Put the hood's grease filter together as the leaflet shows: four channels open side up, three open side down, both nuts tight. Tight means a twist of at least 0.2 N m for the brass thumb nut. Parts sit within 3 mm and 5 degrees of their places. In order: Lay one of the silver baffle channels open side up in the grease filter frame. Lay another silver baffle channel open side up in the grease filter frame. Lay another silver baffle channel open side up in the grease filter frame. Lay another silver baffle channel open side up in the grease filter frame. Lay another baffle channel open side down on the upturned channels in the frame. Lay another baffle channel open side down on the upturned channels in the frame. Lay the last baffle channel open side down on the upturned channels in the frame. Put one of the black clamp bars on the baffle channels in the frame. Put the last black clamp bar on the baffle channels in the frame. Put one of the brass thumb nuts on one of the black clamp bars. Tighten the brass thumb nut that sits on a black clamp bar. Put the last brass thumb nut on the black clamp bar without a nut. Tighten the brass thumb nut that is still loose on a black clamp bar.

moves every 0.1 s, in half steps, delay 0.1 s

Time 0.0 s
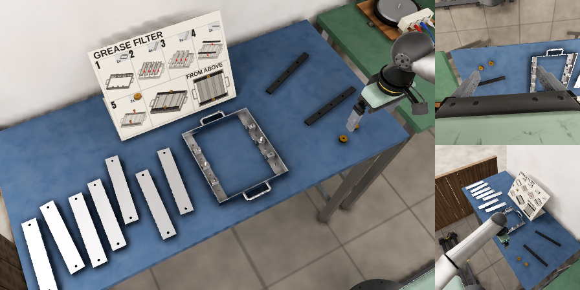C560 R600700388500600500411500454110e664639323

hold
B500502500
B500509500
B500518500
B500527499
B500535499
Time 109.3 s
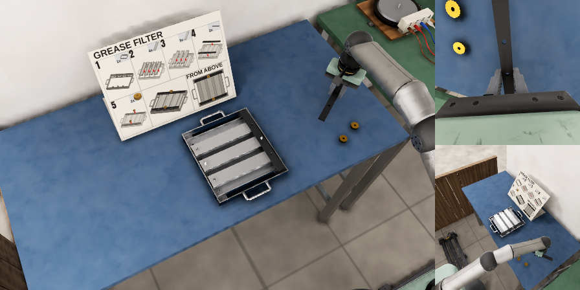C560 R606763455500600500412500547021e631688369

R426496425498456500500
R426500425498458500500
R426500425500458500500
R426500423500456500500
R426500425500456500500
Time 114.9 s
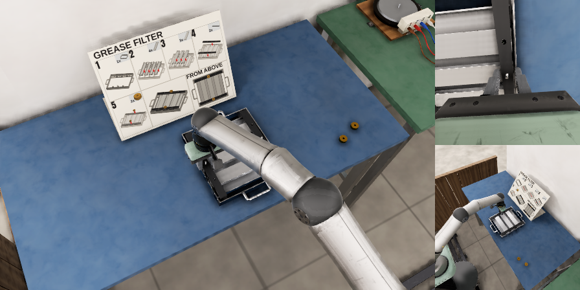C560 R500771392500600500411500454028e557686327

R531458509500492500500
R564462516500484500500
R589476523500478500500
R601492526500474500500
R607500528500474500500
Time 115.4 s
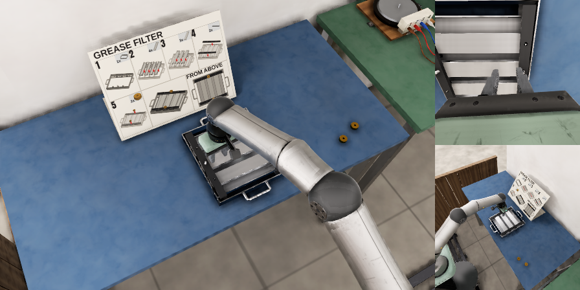C560 R512763395500600500417500445033e565677326

R607498526500474500500
R605498526500474500500
R607500528500474498500
R607500526500472498500
R607500526500472500500
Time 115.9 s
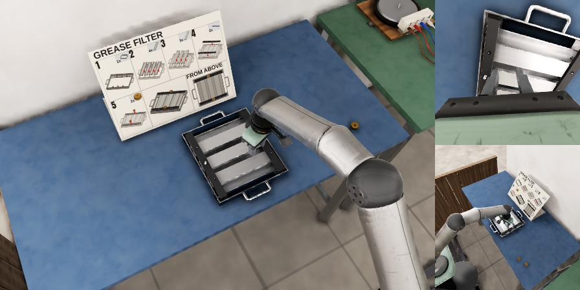C560 R542762402500600500433500425033e582668329

R607500528500474500500
R607500528500474500500
R605500526500474500500
R607500526500474500500
R605502526500474500500
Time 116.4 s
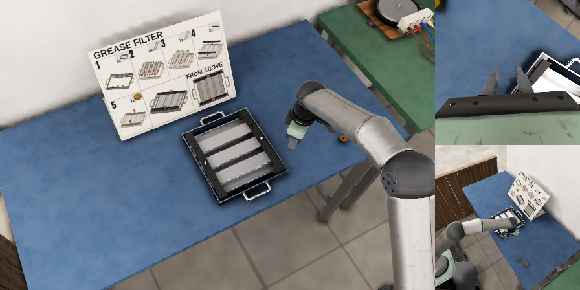C560 R571762409500600500455500411033e598665332

R605502526500474498500
R607500528500474498500
R605504526500474500500
R593520523500478500500
R576536521500484500500
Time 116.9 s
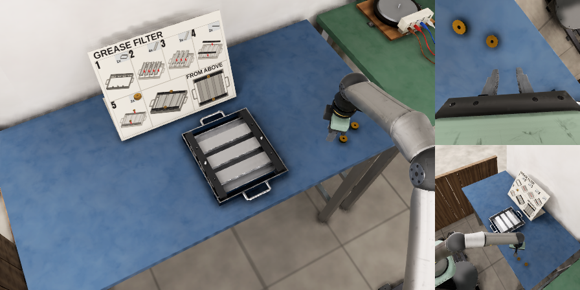C560 R600763416500600500479500402033e613667335

R548536513500490500500
R525528506
R508518501
R504510502
hold
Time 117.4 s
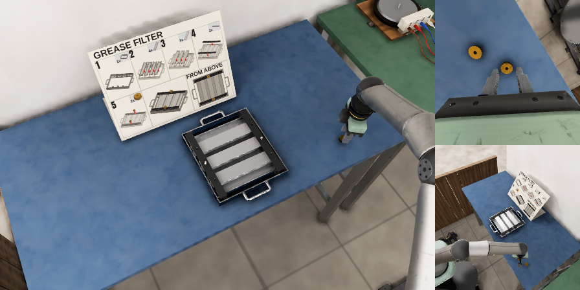C560 R612771419500600500487500401033e619672339

hold
hold
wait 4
R502510500
R502522502
R502526502
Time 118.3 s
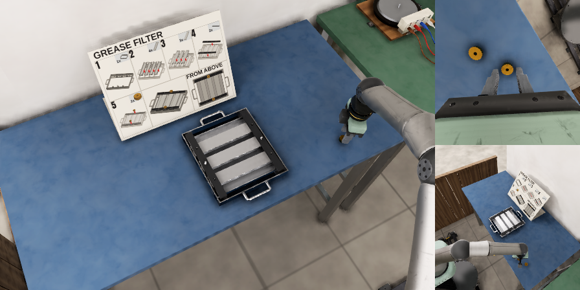C560 R613772420500600500487500401033e619673339

R500524500
R500516498
R500510500500498500466
hold
hold
